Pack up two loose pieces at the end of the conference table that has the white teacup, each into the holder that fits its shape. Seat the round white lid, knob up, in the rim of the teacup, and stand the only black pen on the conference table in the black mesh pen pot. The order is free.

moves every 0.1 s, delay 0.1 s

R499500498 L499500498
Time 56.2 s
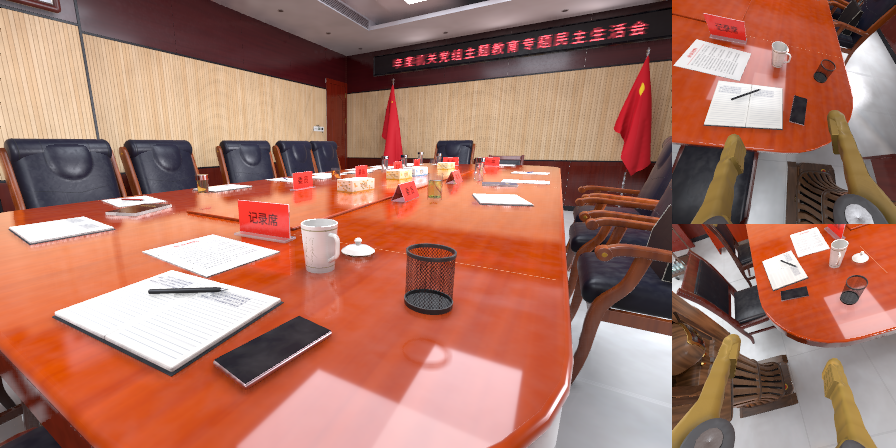C513 R554483274442568544579534551100e619458180 L424486322548565559588462471100e462418290

L498502505e511506503
L497507514501502500460e505504502
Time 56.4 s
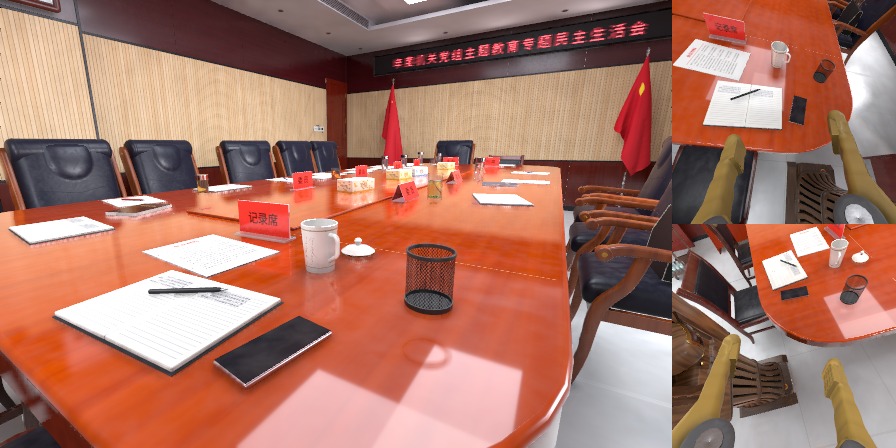C513 R554483273442568544579535551100e619458180 L424486322548565559588462471100e462418291

L497514529503506500460e497506509
L496520542506511501460e489513521
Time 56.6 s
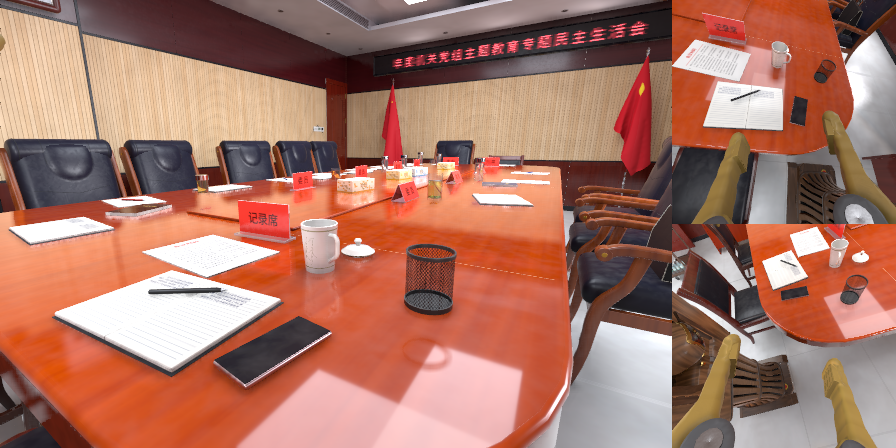C513 R554483273441568544579535551100e619458180 L424488325548565559587462470081e461418291

L496525551509516502466
L496527556511520502500
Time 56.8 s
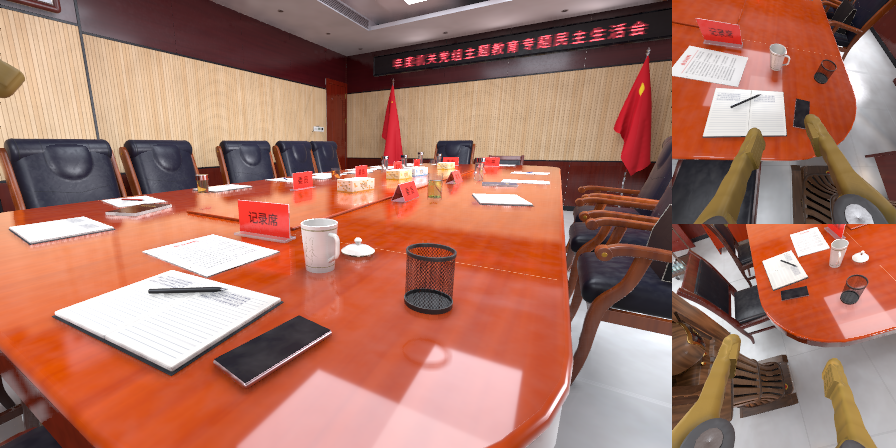C513 R554482273442568544579535551100e619458180 L423491332552563557585464462042e458418292

L497528557513524503500
L497528558515526503500
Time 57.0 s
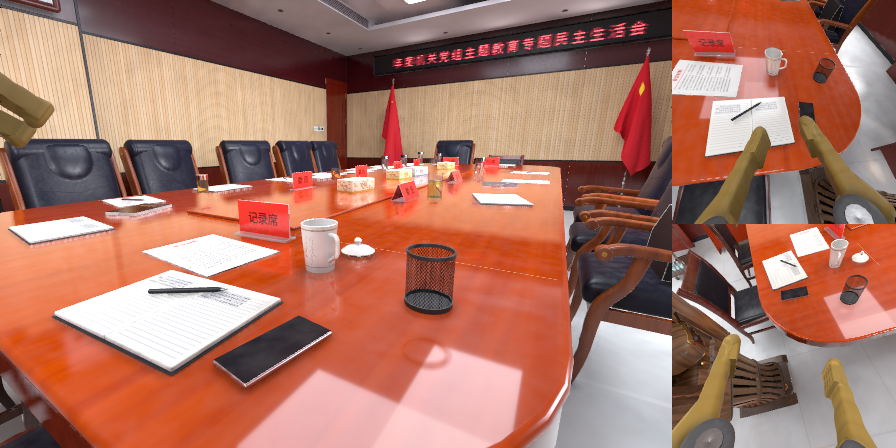C513 R554482273442568544579535551100e619458180 L423496342558560554580467450037e452421298

L497528558516528503500
L497528558516528502500
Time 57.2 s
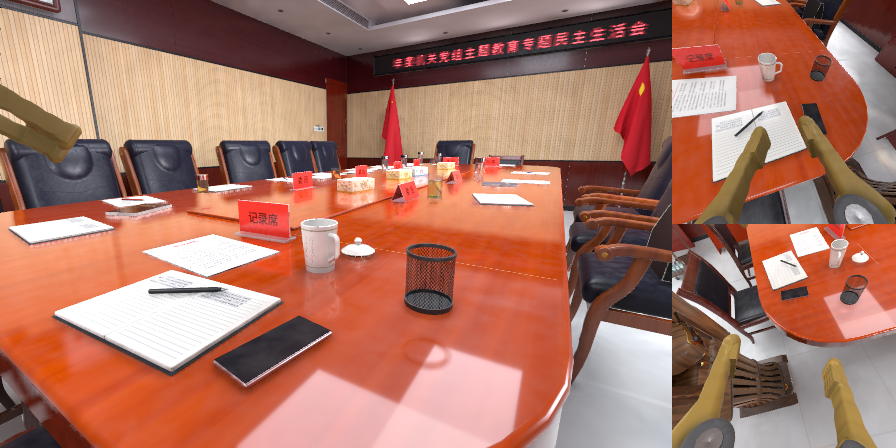C513 R554482273442568544579535551100e619458180 L423502354568556548569475432037e442429307

L496528557516528502500
L496528556515526503500
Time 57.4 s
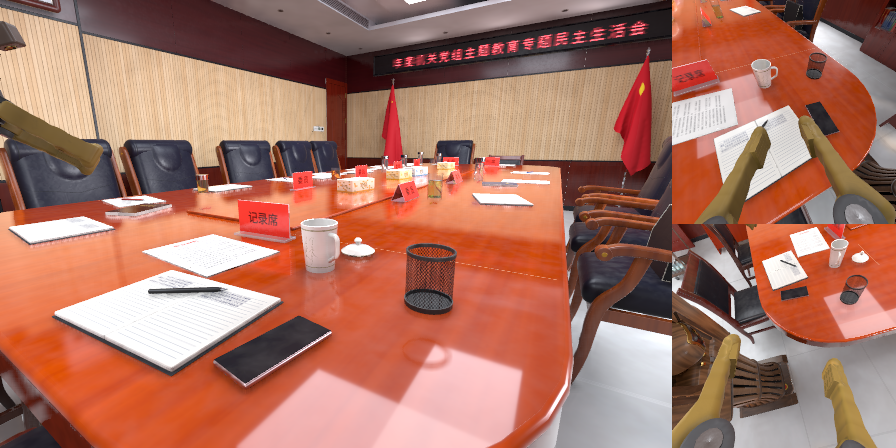C513 R554482273442568544579535551100e619458180 L422506362573554542560480422037e439432309

L496527554514524503500
L497526552513520502500
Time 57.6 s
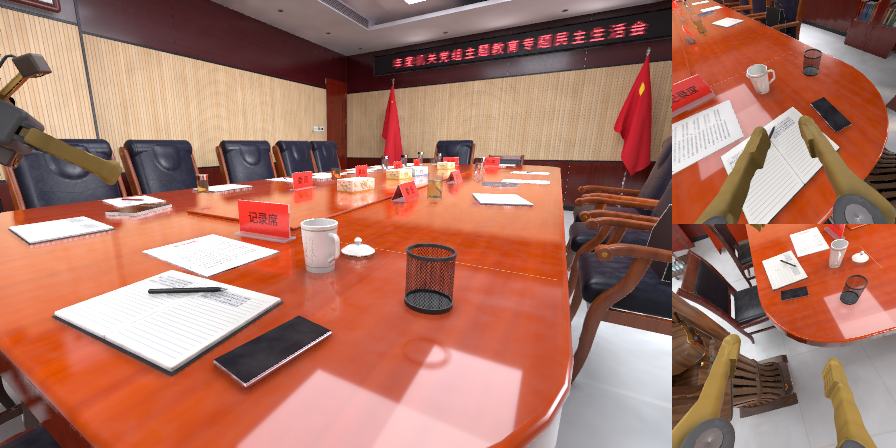C513 R554482273442568544579535551100e619458180 L422510371578552534547487412037e432440314

L497523546510516502500
L497520539508511501500
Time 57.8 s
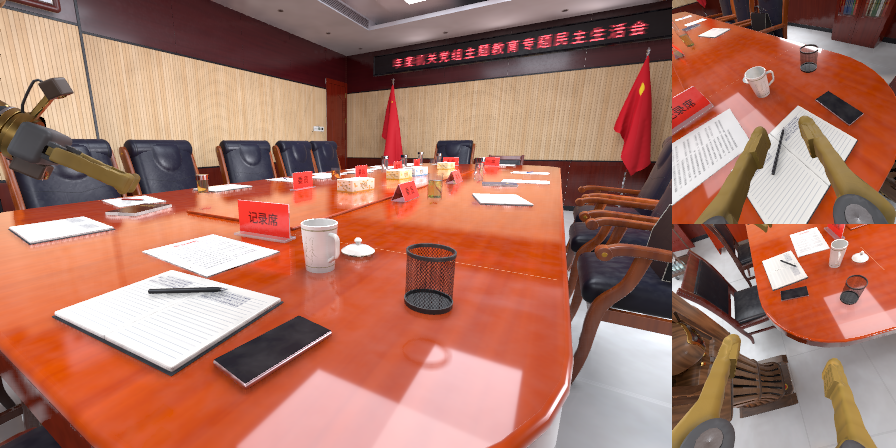C513 R554482273442568544579535551100e619458180 L421515380582550528535494407037e426449318

L497515529505507501500
L498511520
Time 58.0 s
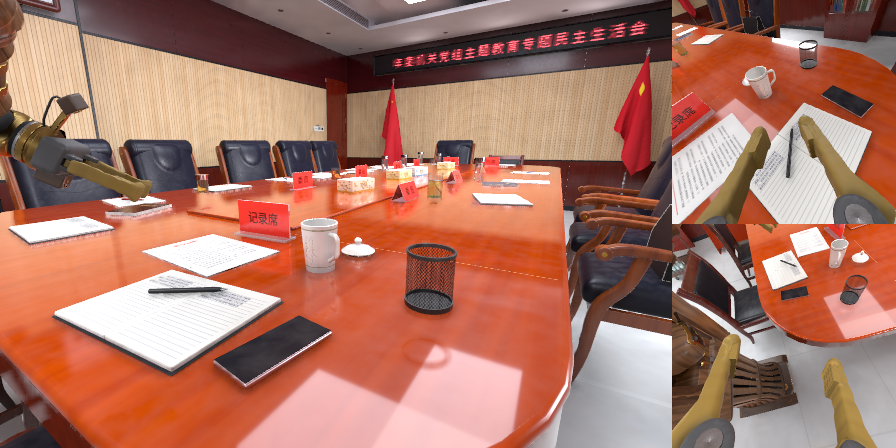C513 R554482273442568544579535551100e619458180 L421518387583550524529498404037e421458320

L498506511
hold
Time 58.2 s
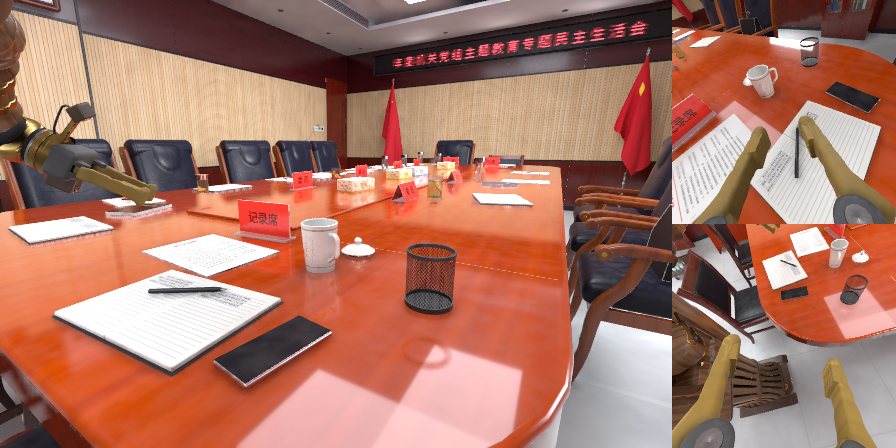C513 R554482273442568544579535551100e619458180 L421520391584550523527499404037e418464321

hold
hold
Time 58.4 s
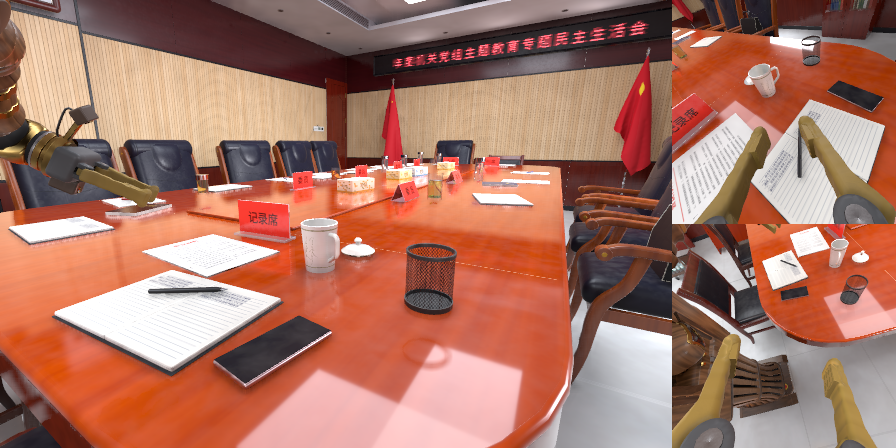C513 R554482273442568544579535551100e619458180 L420521392584550523527499404037e417466321

hold
hold
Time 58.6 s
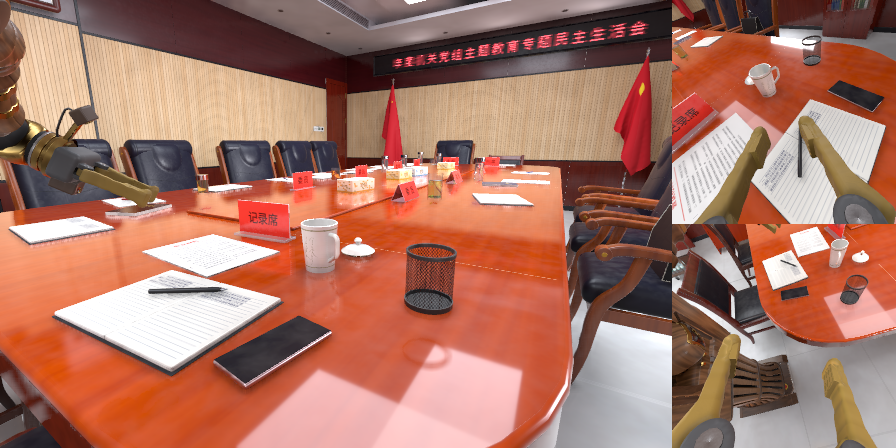C513 R554482273442568544579535551100e619458180 L420521392584550524528499404037e417466321

hold
L500498496
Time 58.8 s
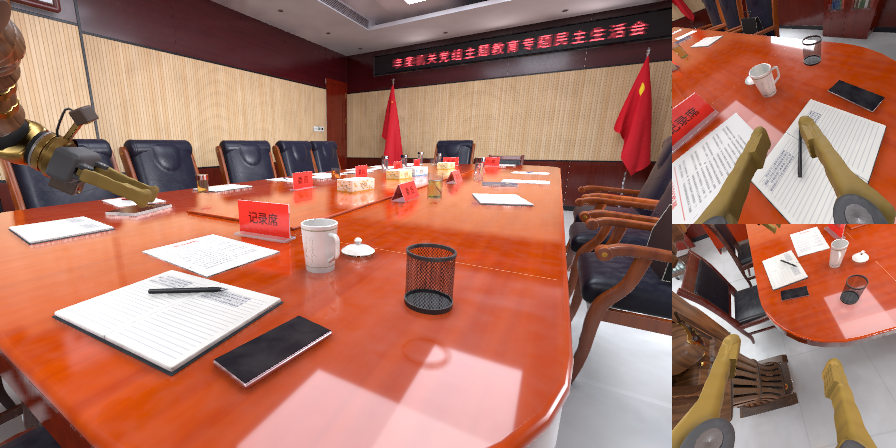C513 R554482273442568544579535551100e619458180 L420521392583550524528499404037e417466321

hold
hold
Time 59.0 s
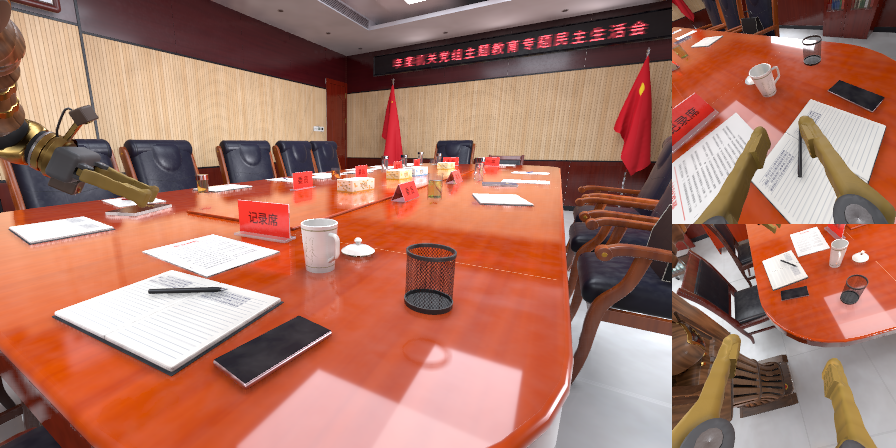C513 R554483273442568544579535551100e619458180 L420521392583550524528499404037e417466321

hold
R499500499 L500500497
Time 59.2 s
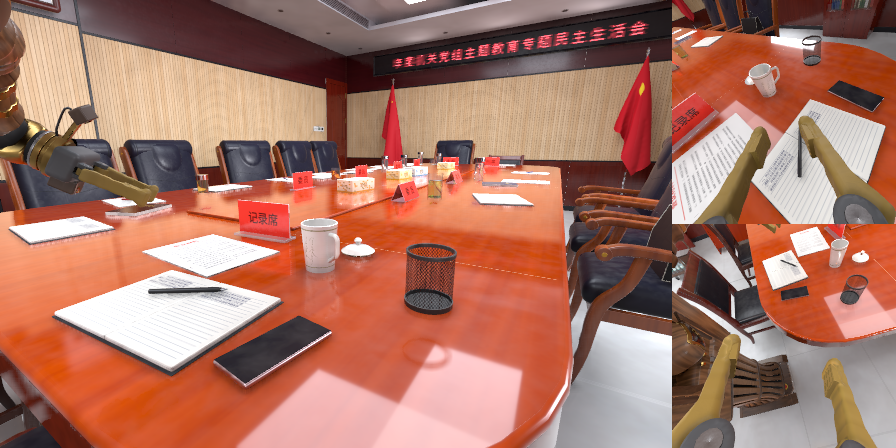C513 R554483273442568544579535551100e619458180 L420521392583550524528499404037e417466321

R499503499e501506511 L500503497e503515503
R499510499e501513511 L500510497e503522503
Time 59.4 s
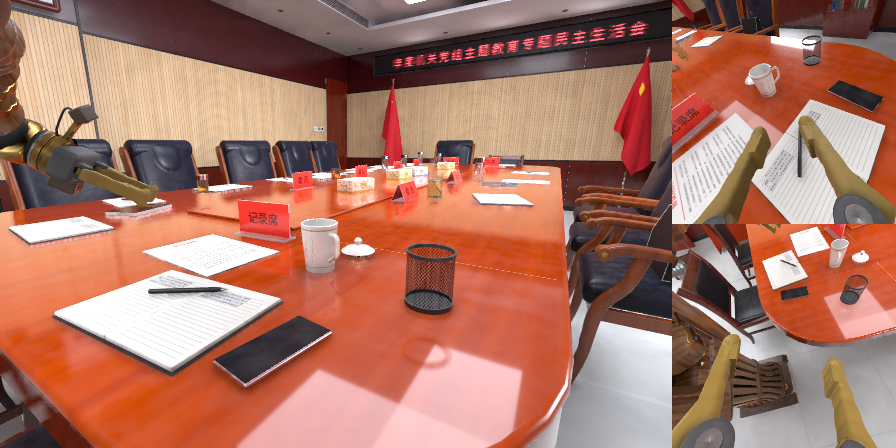C513 R554483273442568544579535551100e619458180 L420521392583550524528499404037e417466321

R499518499e501520511 L500519497e503529503
R499525498e501524510 L500526497e502535503
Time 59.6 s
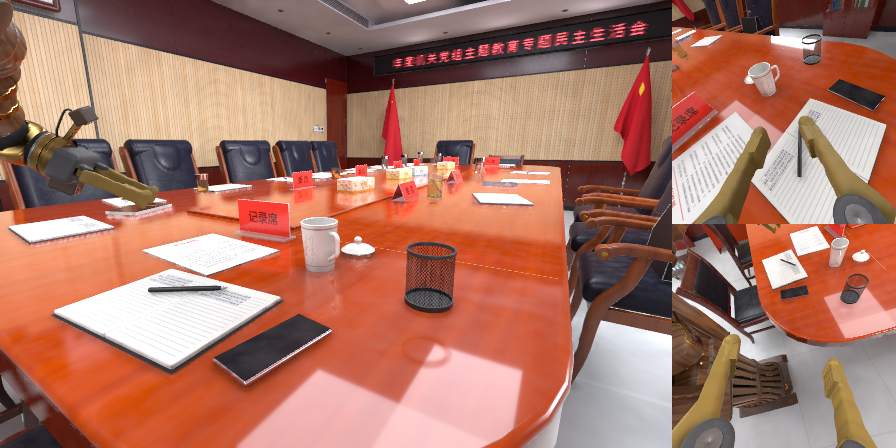C513 R554484274442568544579535551100e619458180 L420522392583550524528499404037e417466321

R499524498e501524510 L500524497e501534503
R499522498e500523510 L500521497e501532502
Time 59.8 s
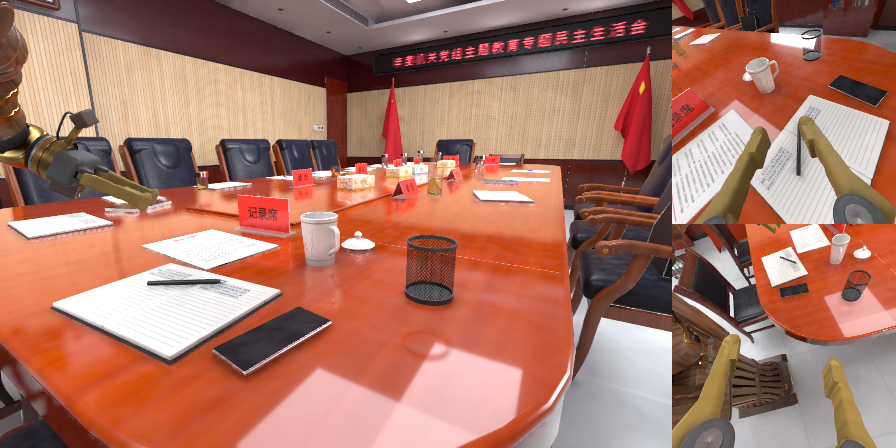C513 R558489272442568545579535550100e622462178 L426527391584550523527499404037e422471321

R499521499e500524511 L500521497e502532502
R499521499e500524511 L500521497e502533502
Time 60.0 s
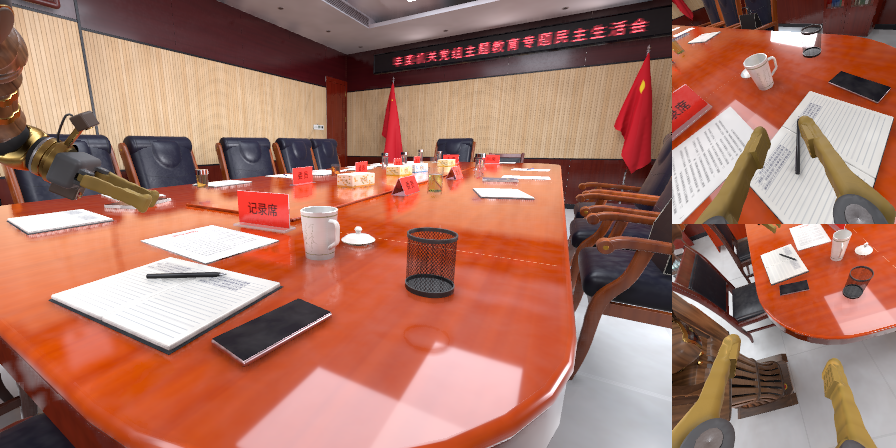C513 R554486273442568544579535550100e618459179 L420524392584550523527499404037e417468322

R499521499e500525511 L500522497e502533502
R499522499e500525510 L501522497e502534502
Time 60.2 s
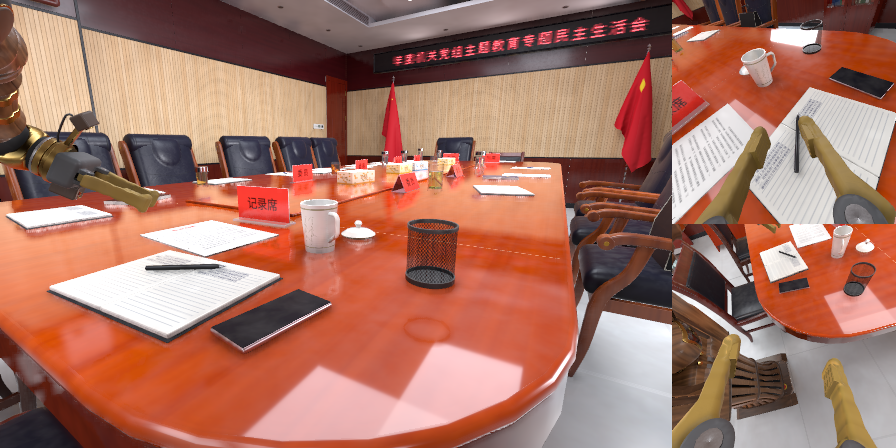C513 R554480275441568544578535552100e619453182 L418518392583550524529499404037e416462321

R499525498e500528510 L501524497e502536502
R499527498e500529510 L501526497e502538502
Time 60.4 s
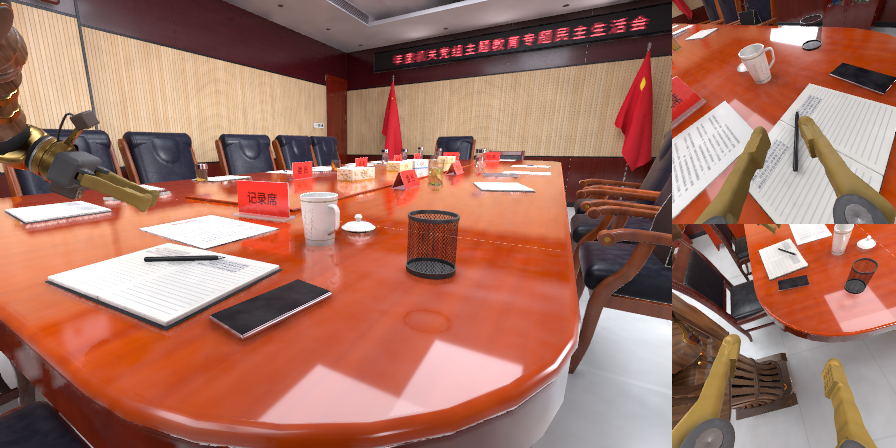C513 R554487272442568544579535550100e618461178 L421526391584550523527499404037e417469321

R499528499e501531510 L500527497e502539502
R499526499e501530510 L500526497e502538502
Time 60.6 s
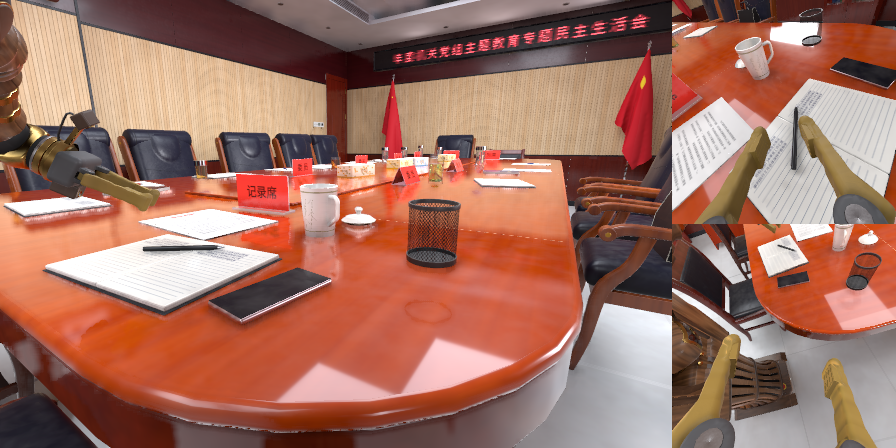C514 R553483272442568545579535550100e617456178 L420521391584550523527499404037e417465321

R499525499e501529511 L500525497e502536502
R499521498e500526510 L500521498e502533502
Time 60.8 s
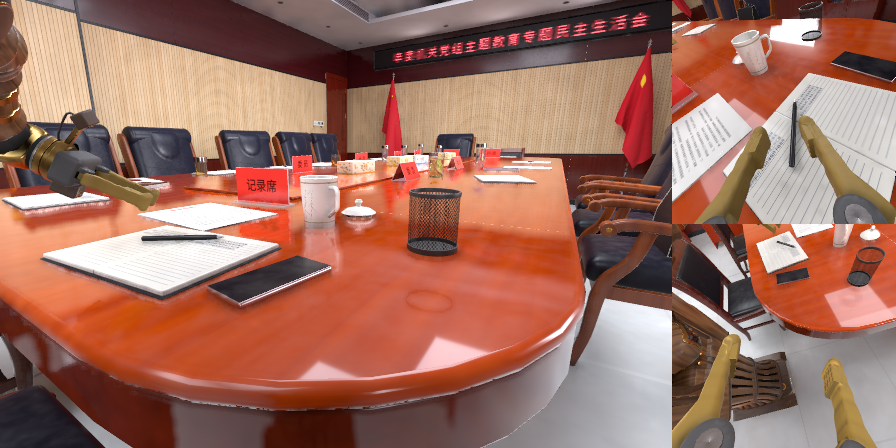C513 R553485272442568545579535550100e617458178 L420523391584550523527499404037e416467321

R499514498e500521510 L500514498e503527502
Re500513510 Le502521501
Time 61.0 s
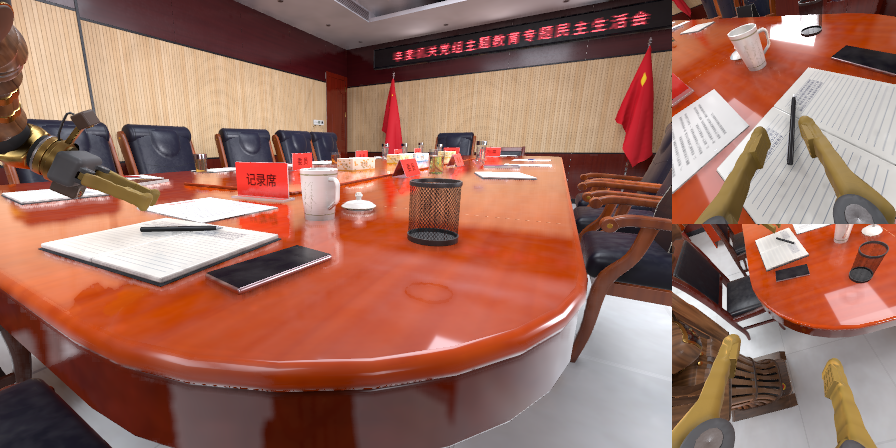C513 R555484276441568544579535551100e620458183 L421522394583550524528499404037e418466324

hold
hold
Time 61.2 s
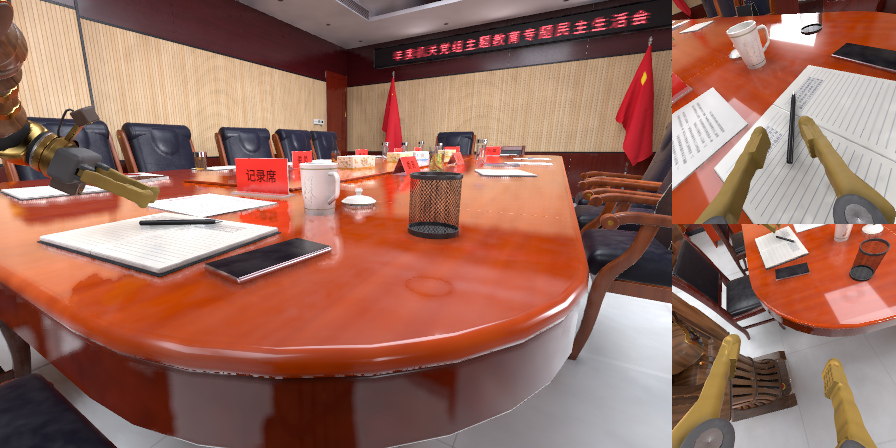C514 R555483272442568544579535551100e619458178 L421521391584550523527499404037e418467320

hold
hold
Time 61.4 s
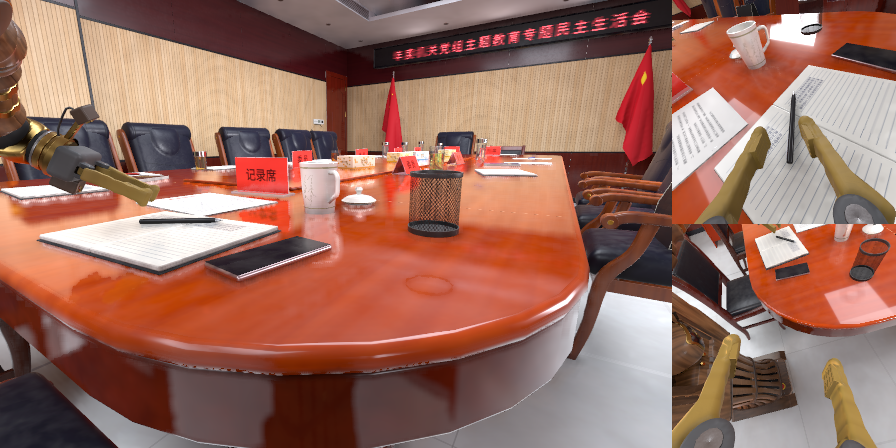C514 R555482272442568544579535551100e619458178 L421520391584550523527499404037e418466320

L500509497
L500517497
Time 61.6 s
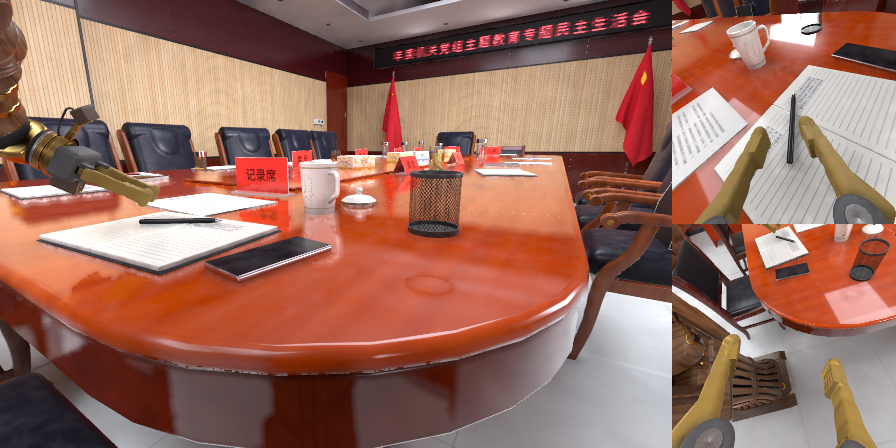C514 R555482272442568544579535551100e619458178 L421521391584550523527499404037e418466320

L500522497
L500519497
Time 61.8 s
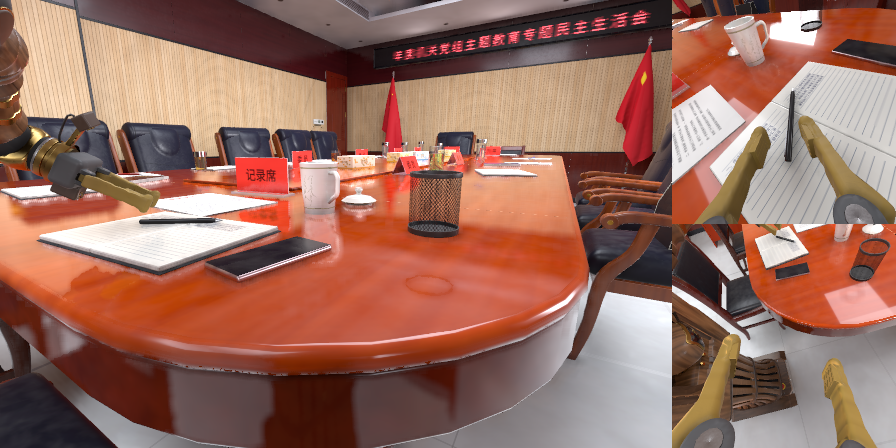C514 R555482272442568544579535551100e619458178 L421524391583550523527499404037e417468320

L500514497
L500510497
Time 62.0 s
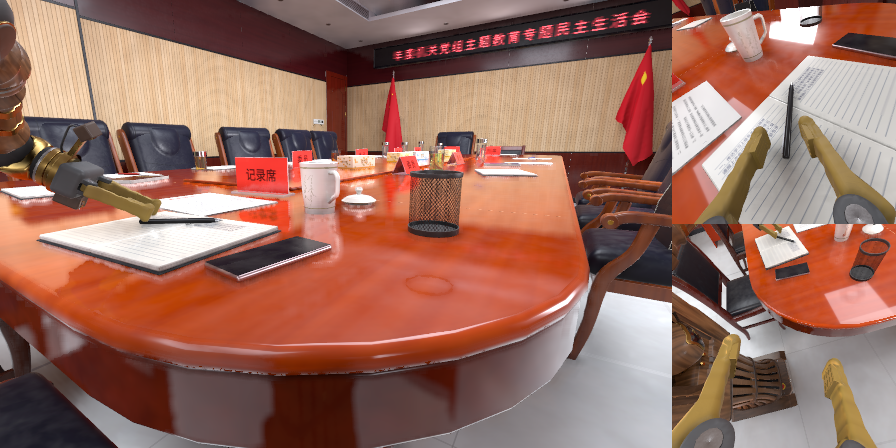C514 R555482272442568544579535551100e619458178 L421527391584550523527499404037e417470321

hold
hold
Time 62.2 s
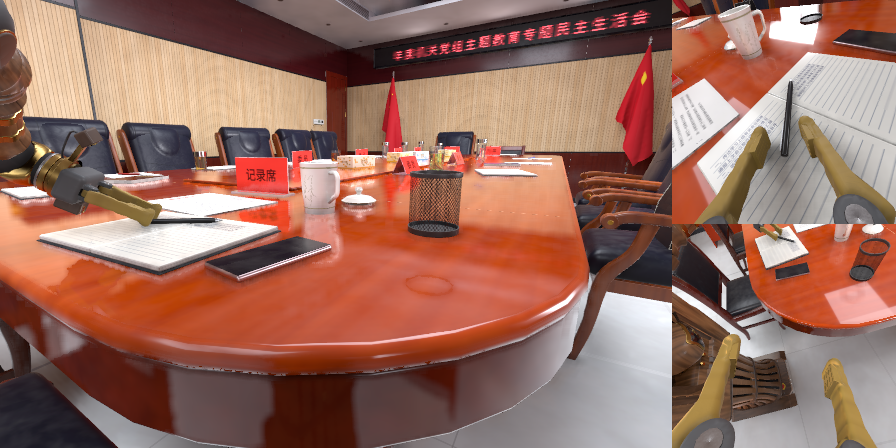C514 R555482272442568544579535551100e619458178 L421529391584550523527499404037e417472321

hold
L501499497500500500463
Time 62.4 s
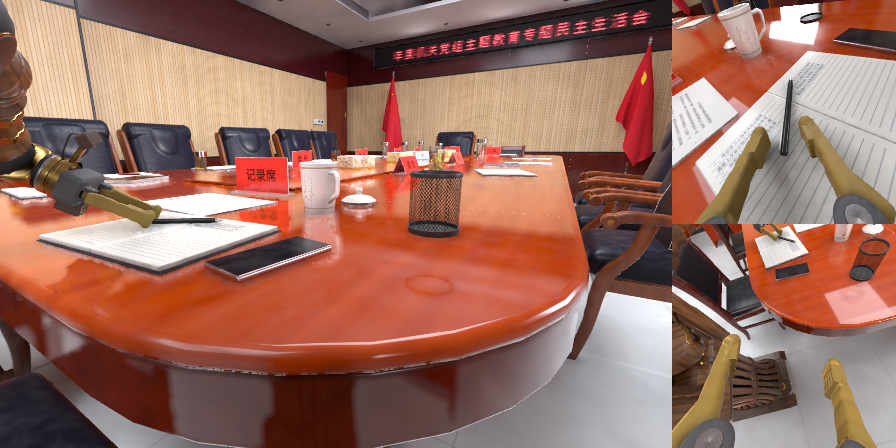C514 R555482272442568544579535551100e619458178 L421529391584550523527499404037e417473321

hold
hold
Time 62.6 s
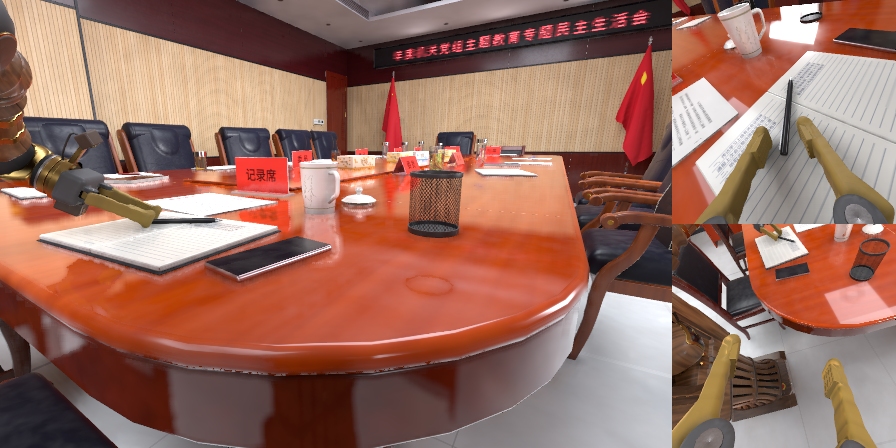C514 R555482272442568544579535551100e619458178 L421530391584550523527499404025e417473321

hold
hold
